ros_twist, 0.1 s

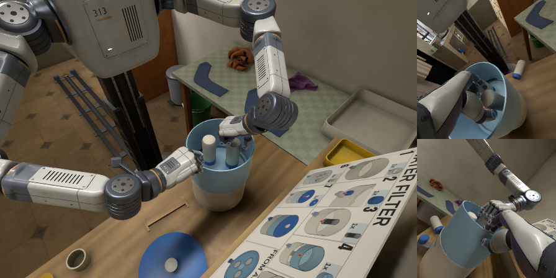R 514 -65 267, 0 57 -82, 0 82 57, 1, tips 14 38 124, 24 54 125, 5 53 125, -10 43 56, -22 42 51. L 531 80 258, 0 1 -100, 98 20 1, 37, tips 15 -11 125, 15 -82 125, 7 -44 70, -10 -41 62, -22 -39 57. Base. Camera 803 -268 781, -49 44 -75, 68 73 -2

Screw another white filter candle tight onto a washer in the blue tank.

right_twist: {linear: {x: 0.000, y: 0.000, z: 0.000}, angular: {x: 0.00, y: 0.00, z: 0.00}}
right_gripper: {position: 0.000}
right_thumb: {thumb_x: 0.000, thumb_y: 0.000, thumb_z: 0.000}
right_index: {index_x: 0.000, index_y: 0.000, index_z: 0.000}
right_middle: {middle_x: 0.000, middle_y: 0.000, middle_z: 0.000}
right_ring: {ring_x: 0.000, ring_y: 0.000, ring_z: 0.000}
right_little: {little_x: 0.000, little_y: 0.000, little_z: 0.000}
left_twist: {linear: {x: -0.004, y: 0.003, z: 0.002}, angular: {x: -0.01, y: -0.01, z: 1.89}}
left_gripper: {position: 0.037}
left_thumb: {thumb_x: 0.000, thumb_y: 0.000, thumb_z: 0.000}
left_index: {index_x: 0.000, index_y: 0.000, index_z: 0.000}
left_middle: {middle_x: 0.000, middle_y: 0.000, middle_z: 0.000}
left_ring: {ring_x: 0.000, ring_y: -0.010, ring_z: 0.012}
left_little: {little_x: -0.004, little_y: -0.001, little_z: 0.012}
cmd_vel: {linear: {x: 0.000, y: 0.000}, angular: {z: 0.00}}
